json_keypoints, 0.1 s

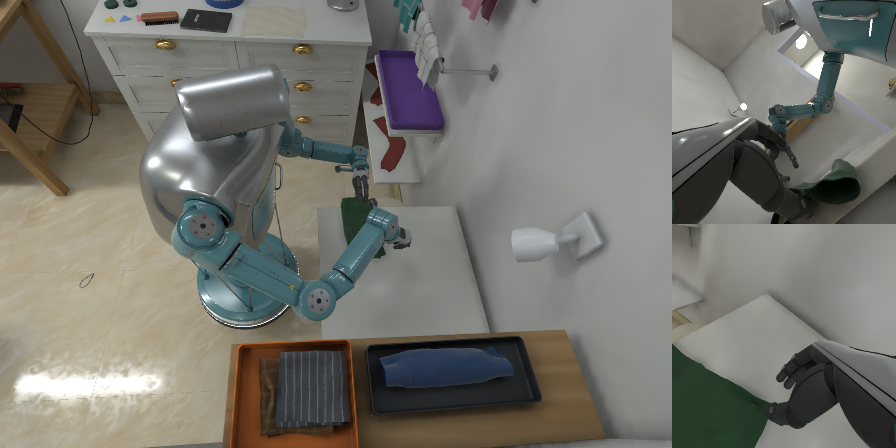R 552 31 74, -20 8 -98, 94 28 -17, 33, tips 15 23 125, 21 71 126, 4 71 125. L 427 191 47, 26 -88 -41, -12 39 -91, 80, tips 15 1 124, 21 -94 125, 4 -94 125. Base. Camera 427 -540 1079, -5 51 -86, 97 23 8
{"right": {"points": [577.0, 21.8, 191.1, 527.5, 23.9, 78.7, 577.4, 39.0, 69.5], "thumb": [15.2, 22.7, 124.5], "index": [21.0, 70.8, 125.6], "middle": [4.1, 70.6, 125.1]}, "left": {"points": [396.2, 295.8, 95.7, 421.4, 210.1, 1.2, 433.0, 171.2, 92.5], "thumb": [14.7, 0.6, 124.4], "index": [21.2, -94.2, 125.4], "middle": [3.8, -94.3, 125.3]}, "base": [0.0, 0.0, 0.000]}

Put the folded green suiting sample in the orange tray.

{"right": {"points": [577.2, 22.0, 191.5, 527.7, 24.1, 79.0, 577.6, 39.1, 69.8], "thumb": [15.2, 22.6, 124.5], "index": [21.1, 70.6, 125.3], "middle": [4.2, 71.0, 125.4]}, "left": {"points": [396.1, 295.4, 95.4, 422.0, 208.9, 4.0, 432.5, 172.5, 87.5], "thumb": [14.8, -4.4, 124.4], "index": [21.2, -89.2, 125.4], "middle": [3.8, -89.3, 125.3]}, "base": [-0.1, 0.1, 0.000]}
